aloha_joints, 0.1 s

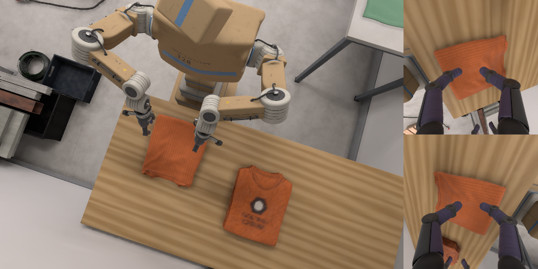R joints 130 13 -108 101 -71 20 -12, 435 -123 201, 26 4 -97, -95 -17 -26, 34, tips 0 -25 146, 0 25 146. L joints 130 12 -108 99 -71 20 -12, 435 115 202, 25 -4 -97, 95 -17 26, 33, tips 0 25 146, 0 -25 147. Torso joints 433. Base. Camera 493 142 1216, -10 -3 -99, -31 95 0
[2.276, 0.205, -1.891, 1.733, -1.233, 0.355, -0.206, 0.26, 0.000, 0.025, 0.146, 0.000, -0.025, 0.147, 2.274, 0.234, -1.891, 1.756, -1.233, 0.341, -0.218, 0.27, 0.000, -0.025, 0.146, 0.000, 0.025, 0.146, 0.433, 0.000, 0.000, 0.000]

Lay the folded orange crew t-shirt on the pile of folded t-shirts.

[2.254, 0.224, -1.876, 1.820, -1.225, 0.297, -0.129, 0.35, 0.000, 0.033, 0.146, 0.000, -0.033, 0.147, 2.251, 0.245, -1.878, 1.833, -1.225, 0.289, -0.145, 0.35, 0.000, -0.033, 0.146, 0.000, 0.033, 0.146, 0.432, 0.000, 0.000, 0.000]
